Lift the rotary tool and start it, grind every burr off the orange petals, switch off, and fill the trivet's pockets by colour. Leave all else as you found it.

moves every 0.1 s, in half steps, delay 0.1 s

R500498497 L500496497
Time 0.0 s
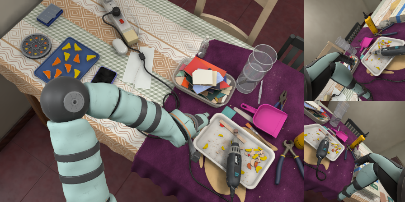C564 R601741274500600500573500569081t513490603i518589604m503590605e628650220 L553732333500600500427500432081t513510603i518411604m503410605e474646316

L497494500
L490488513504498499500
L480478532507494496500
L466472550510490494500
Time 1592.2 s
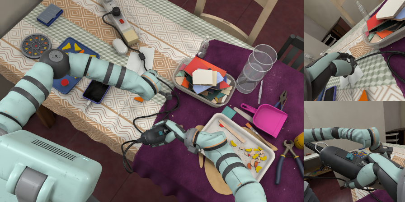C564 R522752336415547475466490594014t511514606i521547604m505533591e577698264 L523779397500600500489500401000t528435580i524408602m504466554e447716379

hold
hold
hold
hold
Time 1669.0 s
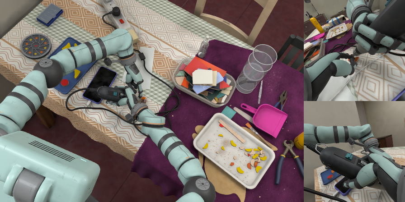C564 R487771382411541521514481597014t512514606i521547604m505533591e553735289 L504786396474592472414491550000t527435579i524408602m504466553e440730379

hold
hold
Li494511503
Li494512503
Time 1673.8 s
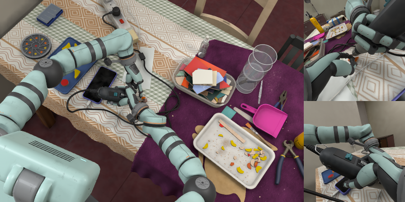C564 R487771382411541519512480597014t512514606i521547604m505533591e554734290 L504786396474592472414491550000t527435579i524408602m504466553e440730379

hold
hold
hold
hold
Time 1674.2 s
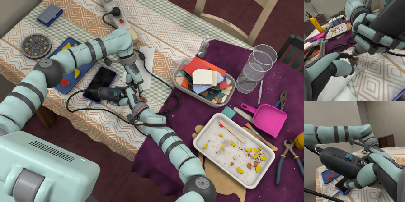C564 R487771382411541519512480597014t512514606i521547604m505533591e554734290 L504786396474592472414490550000t527435579i524408602m504466553e440730379

hold
hold
hold
hold
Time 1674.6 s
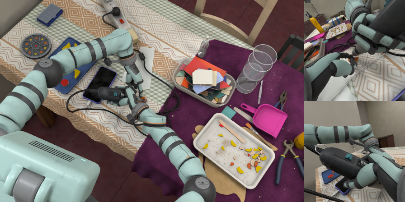C564 R487771382411541519512480597014t512514606i521547604m505533591e554734290 L504786396474592472414490550000t527435579i524408602m504466553e440730379

R501498502 Li494511504
hold
hold
hold
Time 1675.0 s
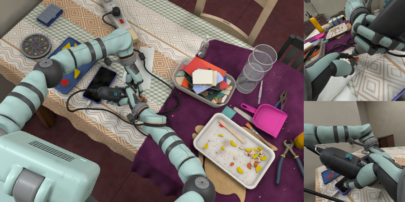C564 R487771382411541519512480597014t512514606i521547604m505533591e553734290 L503786396474592472414491550000t527435579i524408602m504466553e440730379

R502496499 Li494510503
hold
hold
hold
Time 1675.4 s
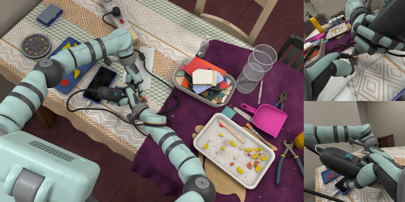C564 R488771382411541519512480597014t512514606i521547604m505533591e553734290 L503786396474592472414491550000t527435579i524408602m504466553e440730379

hold
Li494509502
hold
hold
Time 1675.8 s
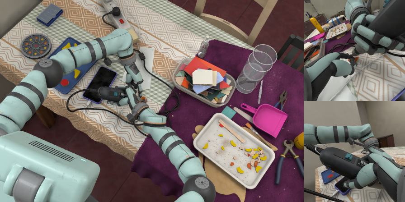C564 R488771382411541519512480597014t512514606i521547604m505533591e553734290 L503786396474592472414491550000t527435579i524407602m504466553e440730379

Li494511503
Li494511503
hold
hold
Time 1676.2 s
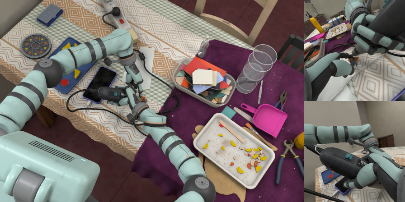C564 R488771382411541519512480597014t512514606i521547604m505533591e553734290 L503786396474592472414491550000t527435579i524407602m504466553e440730379

hold
hold
hold
R501498502
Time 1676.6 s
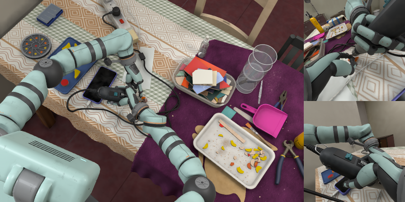C564 R488771382411541519512480597014t512514606i521547604m505533591e553734290 L504786396474592472414491550000t527435579i524408602m504466553e440730379

hold
R502496499
R502496499
hold
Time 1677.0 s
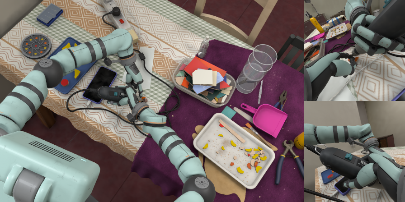C564 R488771383411541519512480597014t512514606i521547604m505533591e553734290 L503786396474592472414490550000t527435579i524408602m504466553e440730379

hold
hold
hold
hold
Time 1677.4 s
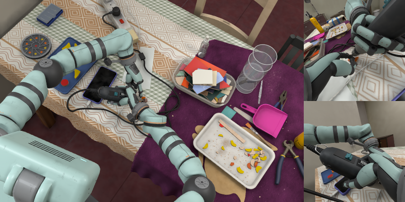C564 R488771383411541519512480597014t512514606i521547604m505533591e553734290 L504786396474592472414491550000t527435579i524408602m504466553e440730379

hold
hold
hold
hold
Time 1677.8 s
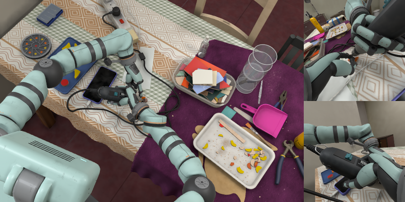C564 R488771383411541519512480597014t512514606i521547604m505533591e553734290 L504786396474592472414490550000t527435579i524408602m504466553e440730379

hold
hold
R503496500
hold
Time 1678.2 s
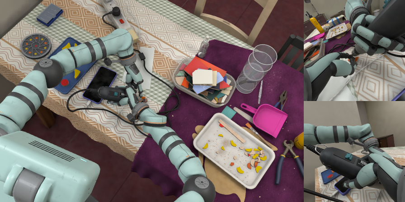C564 R488771383411541519512480597014t512514606i521547604m505533591e553734290 L504786396474592472414491550000t527435579i524408602m504466553e440730379

hold
Li494511504
hold
hold
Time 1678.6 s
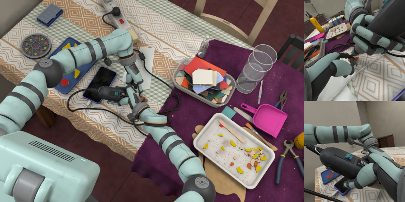C564 R488771383411541519512480597014t512514606i521547604m505533591e553734290 L503786396474592472414491550000t527435579i524408602m504466553e440730379

Li494511503
Li494512503
hold
Li494511503
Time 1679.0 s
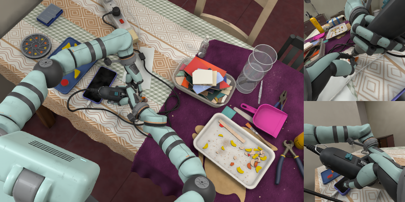C564 R488771383411541519512480597014t512514606i521547604m505533591e553734290 L503786396474592472414491550000t527435579i524408602m504466553e440730379

Li494510502
Li494509502
Li494510502
Li494510503
